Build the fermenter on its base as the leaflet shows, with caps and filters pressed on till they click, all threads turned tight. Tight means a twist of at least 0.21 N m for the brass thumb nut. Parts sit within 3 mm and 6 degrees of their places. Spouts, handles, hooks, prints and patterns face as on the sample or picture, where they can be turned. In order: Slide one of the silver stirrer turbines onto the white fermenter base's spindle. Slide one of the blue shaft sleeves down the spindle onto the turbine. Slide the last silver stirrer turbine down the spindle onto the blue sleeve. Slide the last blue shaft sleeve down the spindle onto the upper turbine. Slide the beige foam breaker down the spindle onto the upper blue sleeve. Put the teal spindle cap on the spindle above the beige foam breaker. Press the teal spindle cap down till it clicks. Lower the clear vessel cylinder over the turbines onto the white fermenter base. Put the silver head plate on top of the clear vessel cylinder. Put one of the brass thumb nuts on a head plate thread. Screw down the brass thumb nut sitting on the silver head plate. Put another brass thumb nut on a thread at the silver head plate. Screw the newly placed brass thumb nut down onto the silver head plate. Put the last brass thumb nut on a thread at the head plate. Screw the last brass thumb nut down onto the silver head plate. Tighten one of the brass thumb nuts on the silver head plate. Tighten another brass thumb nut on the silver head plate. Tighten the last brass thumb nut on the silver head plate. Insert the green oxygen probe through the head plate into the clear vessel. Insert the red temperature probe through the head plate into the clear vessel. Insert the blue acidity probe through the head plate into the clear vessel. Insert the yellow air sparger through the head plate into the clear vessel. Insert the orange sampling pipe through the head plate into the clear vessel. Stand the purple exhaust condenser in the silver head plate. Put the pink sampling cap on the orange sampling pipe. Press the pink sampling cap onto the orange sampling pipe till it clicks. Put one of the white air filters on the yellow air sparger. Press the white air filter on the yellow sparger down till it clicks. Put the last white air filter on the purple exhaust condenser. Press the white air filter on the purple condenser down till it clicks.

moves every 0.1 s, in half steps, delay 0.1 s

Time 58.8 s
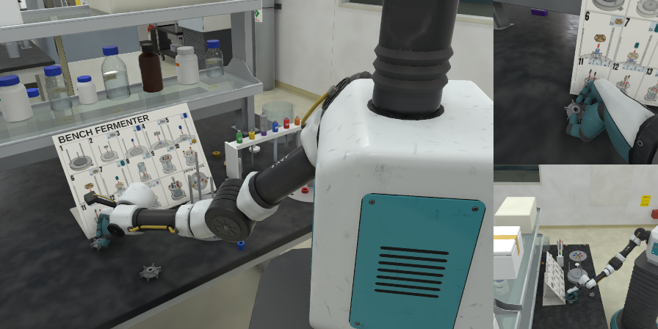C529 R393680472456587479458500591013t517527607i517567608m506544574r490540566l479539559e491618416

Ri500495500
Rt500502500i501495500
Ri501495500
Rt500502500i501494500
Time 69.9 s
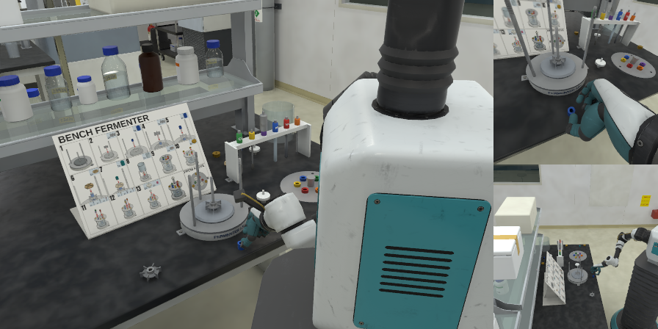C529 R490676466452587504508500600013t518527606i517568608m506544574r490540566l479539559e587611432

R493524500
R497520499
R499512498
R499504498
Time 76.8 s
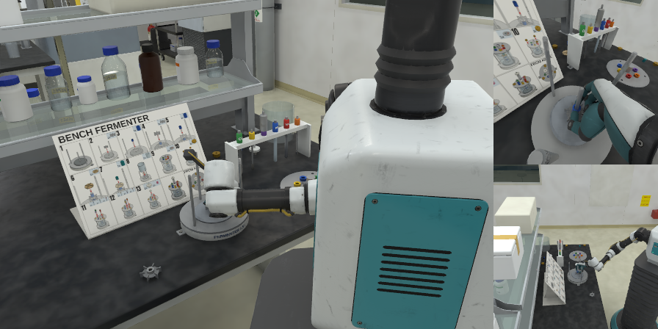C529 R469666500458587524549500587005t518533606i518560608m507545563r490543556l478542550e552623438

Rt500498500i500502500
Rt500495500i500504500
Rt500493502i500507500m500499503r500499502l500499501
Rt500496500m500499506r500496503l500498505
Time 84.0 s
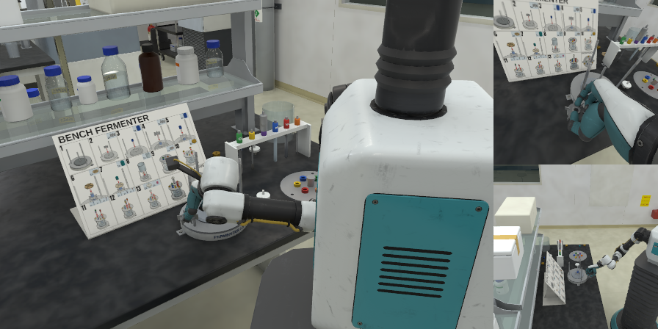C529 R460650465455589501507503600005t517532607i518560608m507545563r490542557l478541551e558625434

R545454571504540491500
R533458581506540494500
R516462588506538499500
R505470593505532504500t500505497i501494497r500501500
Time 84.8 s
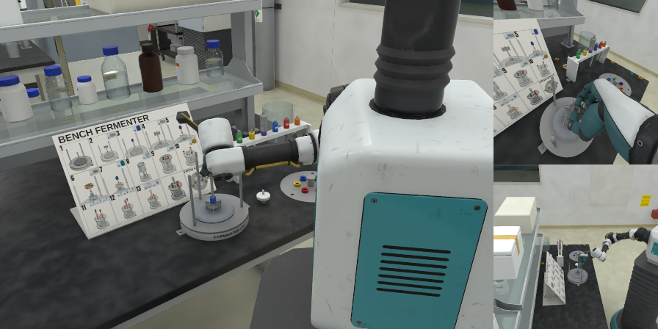C529 R469639496459589523548499588005t518532607i518560608m507545563r490543556l478542551e557600457

R498504513501502502500t500504497l500500499
R498500501t500502498i501496498l501500500
Rm500500501r500499501l501499501
Rm500500502r500499502l501499502
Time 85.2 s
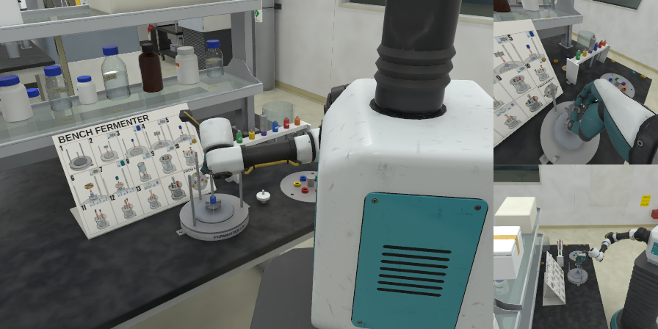C529 R469641501458588524550500587005t518532607i518560608m507545564r490543556l478542551e557600457

Rm500499503r500499502
R498500497
R498504497
R498506497
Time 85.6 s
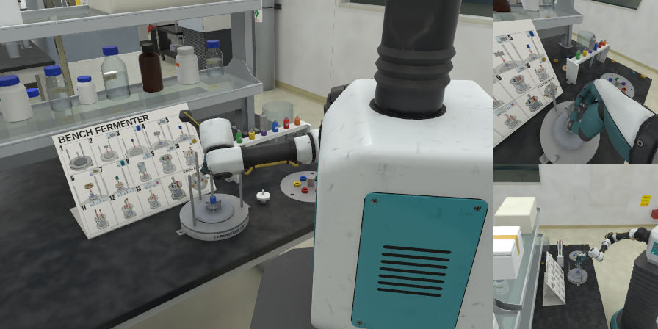C529 R469641500458588524550500587004t518532607i518560608m507544566r490542558l479541553e556601456

R498506497
R499506498
R499506498
R499506498
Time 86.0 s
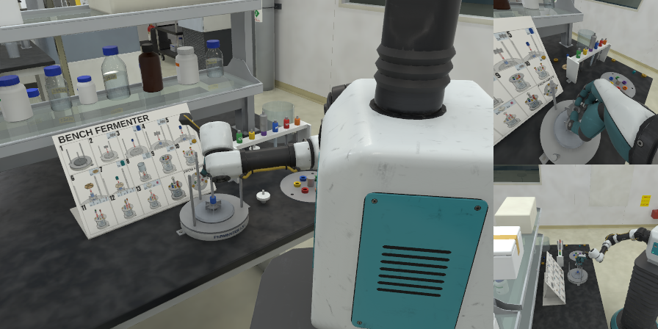C529 R469643500458588524550500587004t518532607i518560608m507544567r490542558l479541553e556604454

R498506497
hold
R499498498
hold
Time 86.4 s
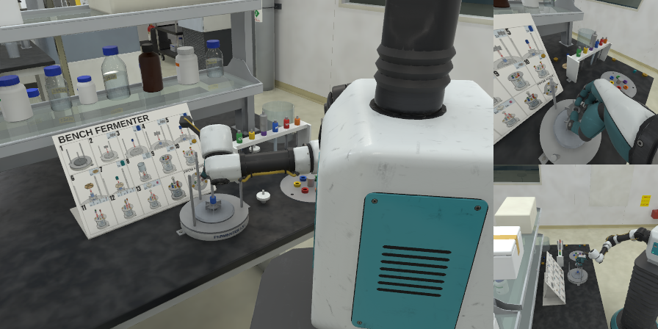C529 R469644500458588524550500587004t518532607i518560608m507544567r490542558l479541553e556606453

hold
R499512498
R498528497
R500542496
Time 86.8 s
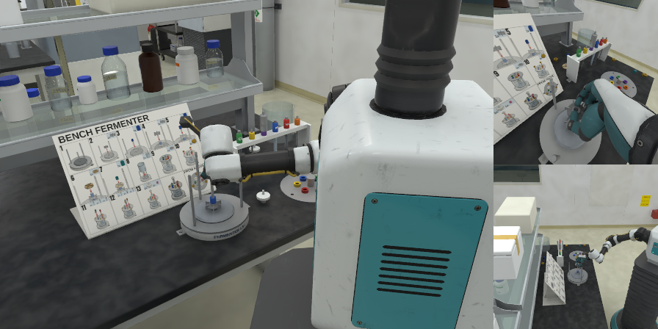C529 R469646500458588524550500587004t518532607i518560608m507544567r490542558l479541553e555609451

R498544497
R499544498
R499540498
R501534497
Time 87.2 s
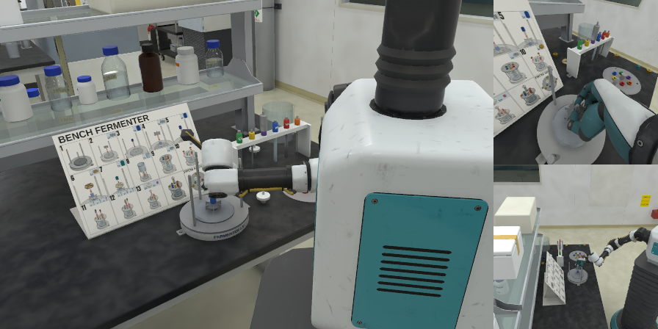C529 R469655500458588524550500587004t518532607i518560608m507544567r490542558l479541553e554617445

R498524497
R499512498
hold
hold
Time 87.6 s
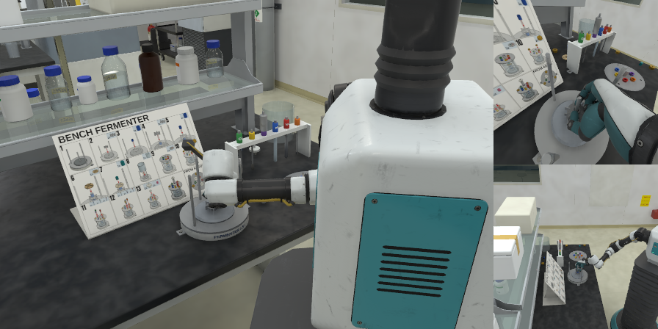C529 R469660500458588524550500587004t518533606i518560608m507544567r490542558l479541553e553619442

Rt500501499i500497498r500500501l500500501
Ri500499500r500500501l500500501
Rt500499500i500501500r500500499l500500499
Rt500496501i500503500r500500499l500500499
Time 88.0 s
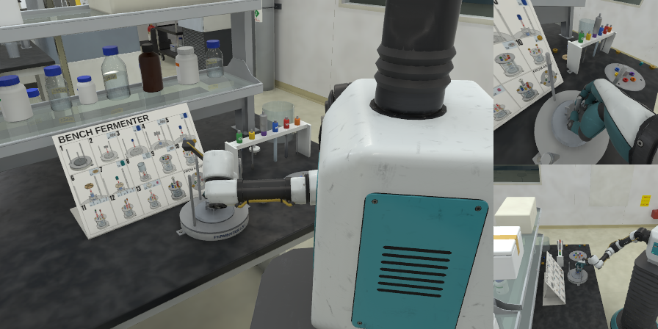C529 R469660500458588524550500587004t518532606i518560608m507544567r490542559l478541554e553619442

Rt500494501i500506500
Ri499507500m500500503r500500502l500500502
Rt499498499m500500505r500500504
Ri499502499m500500506l501498503
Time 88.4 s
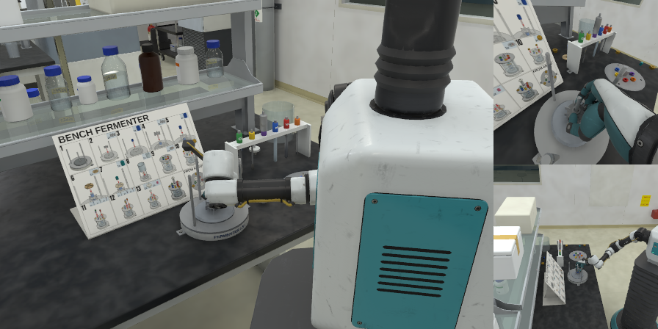C529 R469660500458588524550500587013t518527607i518566608m507544568r490542559l478540554e553619442

R499494498r500500503l501498503
R499476498m500500503l501499503
R499456498r500500502
R499432498l500500502
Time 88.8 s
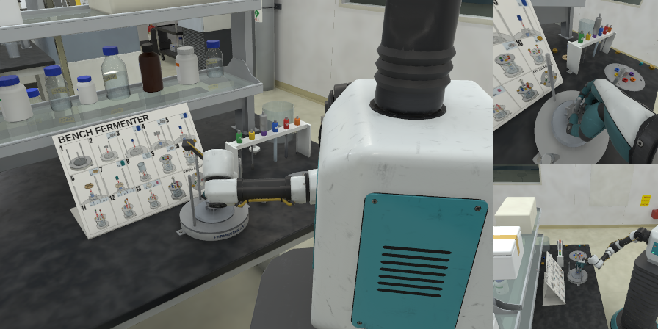C529 R469657500458588524550500587013t517527606i517567607m507543574r490542563l479539557e554617445

R499418498r500500502
R494406501r500499501
R488400507
R477396521501502497500r500499501
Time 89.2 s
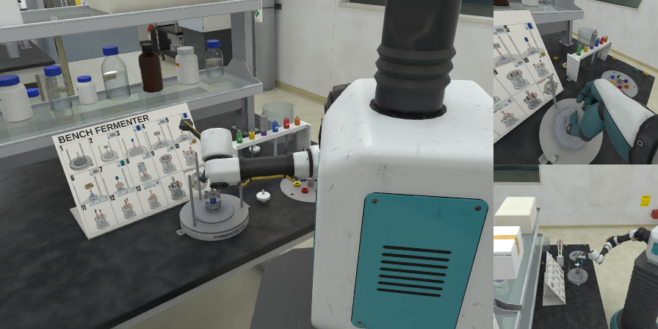C529 R468641501458587524550500587013t517527606i517567607m507543574r490541565l479539559e555601457

R470396532
R466398540
R469402542500500500500
R476410541
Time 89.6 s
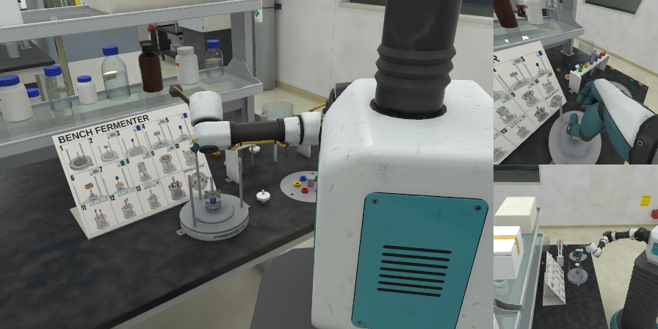C529 R463624507459588525550499586013t517527606i517567607m507543574r490541566l479539559e550594461

R484422535499498503500
R490438525
R495452515
R497474507
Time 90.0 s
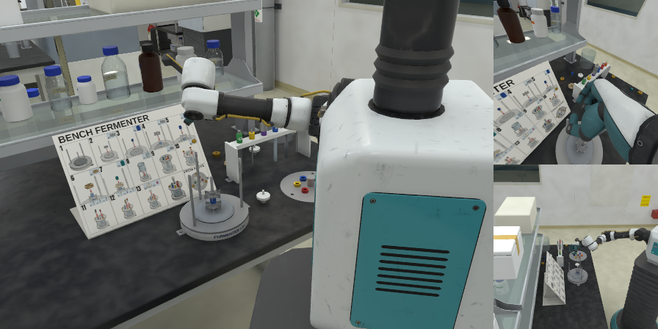C529 R460607515458588524550500587013t517527606i517567607m507543574r490541566l479539559e543590463

R498486501
hold
hold
hold
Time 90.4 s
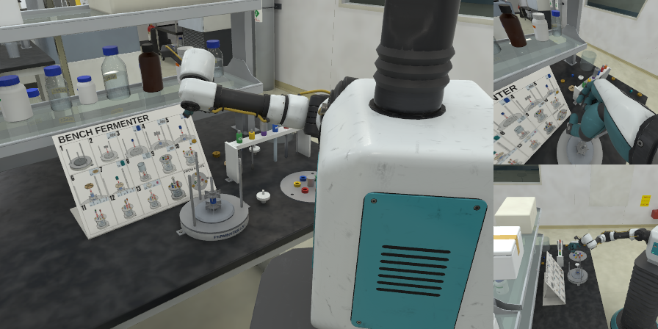C529 R459605515458587524550500587013t517527606i517567607m507543574r490541566l479539559e542590463

hold
B499496502
B498491504
B497486506
B497482507
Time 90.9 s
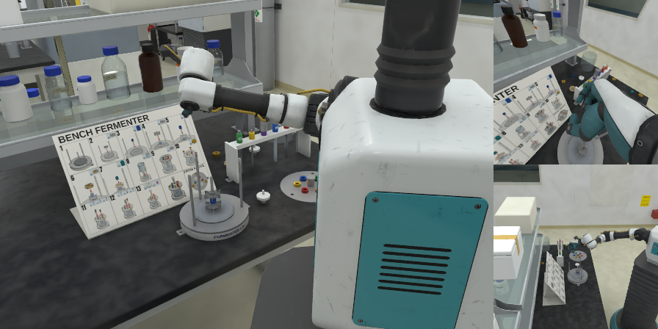C529 R459605516458587524549500587013t517527606i517567607m507543574r490541566l479539559e542590465

B496478509
B495474511
R500496496 B493470513
B493468514
